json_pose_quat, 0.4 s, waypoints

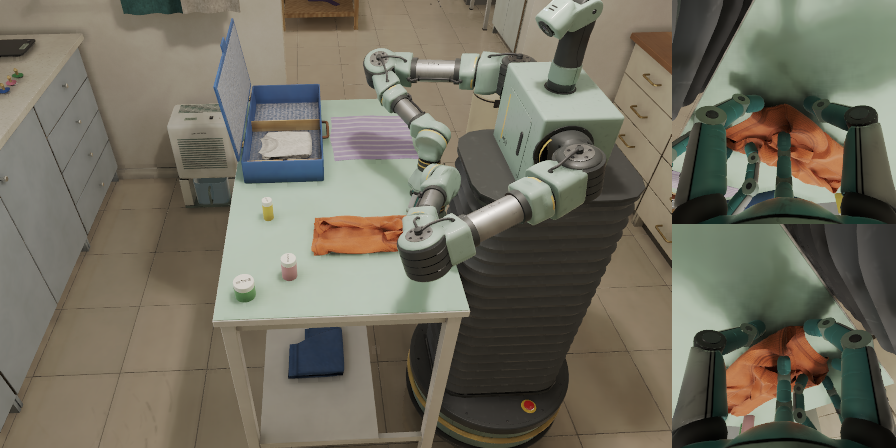R 292 -58 860, 7 16 -99, -27 95 13, 51, tips 0 -33 147, 30 17 147, -30 17 147. L 307 54 860, 7 -16 -99, 27 95 -13, 52, tips 0 34 146, 30 -17 146, -29 -17 147. Base. Camera 573 1094 1855, -3 -75 -66, -100 4 -1
{"right": {"position": [0.292, -0.058, 0.860], "rotation": [0.045, -0.133, 0.987, 0.073], "gripper": 0.051, "thumb": [0.000, -0.033, 0.147], "index": [0.030, 0.017, 0.147], "middle": [-0.030, 0.017, 0.147]}, "left": {"position": [0.307, 0.054, 0.860], "rotation": [0.044, 0.133, 0.987, -0.073], "gripper": 0.052, "thumb": [0.000, 0.034, 0.146], "index": [0.030, -0.017, 0.146], "middle": [-0.029, -0.017, 0.147]}, "base": [0.000, 0.000, 0.000]}

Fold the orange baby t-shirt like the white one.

{"right": {"gripper": 0.036, "thumb": [0.000, -0.023, 0.147], "index": [0.023, 0.014, 0.147], "middle": [-0.024, 0.014, 0.147]}, "left": {"position": [0.307, 0.054, 0.859], "gripper": 0.040, "thumb": [0.000, 0.028, 0.146], "index": [0.024, -0.014, 0.146], "middle": [-0.024, -0.014, 0.147]}}
